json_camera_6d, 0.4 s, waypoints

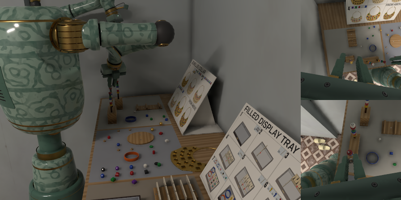R -189 -76 1441, -18 68 71, 91 -16 39, 13. L -153 -352 1616, 41 89 20, -24 32 -92, 26. Base. Camera 591, -4 -95 -32
{"right": {"position": [-0.189, -0.076, 1.441], "rotation": [-0.381, -0.713, 0.588, 0.906, -0.163, 0.389], "gripper": 0.013}, "left": {"position": [-0.153, -0.352, 1.616], "rotation": [0.878, -0.327, -0.348, -0.244, 0.319, -0.916], "gripper": 0.026}, "base": [0.000, 0.000, 0.000]}

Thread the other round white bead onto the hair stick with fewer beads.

{"right": {"position": [-0.195, -0.074, 1.443], "rotation": [-0.378, -0.718, 0.585, 0.907, -0.159, 0.390], "gripper": 0.010}, "left": {"position": [-0.152, -0.352, 1.616], "rotation": [0.878, -0.327, -0.348, -0.244, 0.319, -0.916], "gripper": 0.026}, "base": [0.000, 0.000, 0.000]}
